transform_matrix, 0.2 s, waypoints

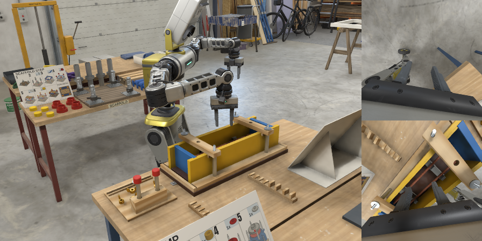R 372 -321 1026, 1 0 -100, -93 -35 -1, 51. L 269 399 1031, 0 0 -100, 99 -15 0, 50. Base. Camera 669 -1622 1604, -33 86 -39, 94 34 -5
right matrix: 0.355 -0.935 0.009 0.372 -0.935 -0.355 -0.004 -0.321 0.006 -0.007 -1.000 1.026; gripper: 0.051
left matrix: 0.149 0.989 0.002 0.269 0.989 -0.149 -0.002 0.399 -0.002 0.002 -1.000 1.031; gripper: 0.050
base: 0.000 0.000 0.000

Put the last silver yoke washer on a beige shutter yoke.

right matrix: 0.341 -0.940 0.000 0.323 -0.940 -0.341 -0.003 -0.360 0.003 0.001 -1.000 1.028
left matrix: 0.157 0.988 0.003 0.268 0.988 -0.157 -0.002 0.399 -0.001 0.003 -1.000 1.031
